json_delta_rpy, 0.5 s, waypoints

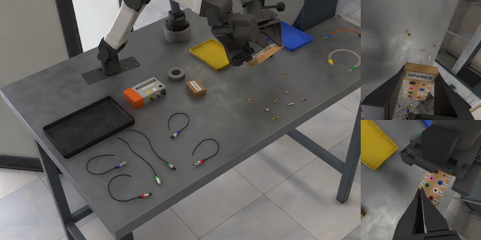R 376 33 146, -9 58 -81, 43 75 50, 4. L 384 142 117, 62 -7 -78, 78 12 61, 60. Camera 1424 -741 1012, -66 34 -67, 49 87 -5

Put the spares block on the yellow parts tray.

{"right": {"position": {"x": 10.2, "y": 2.1, "z": -17.5}, "rotation": {"roll": 0.4, "pitch": 0.9, "yaw": 0.4}, "grip": 0.00}, "left": {"position": {"x": -0.1, "y": 0.1, "z": -0.2}, "grip": 0.73}}
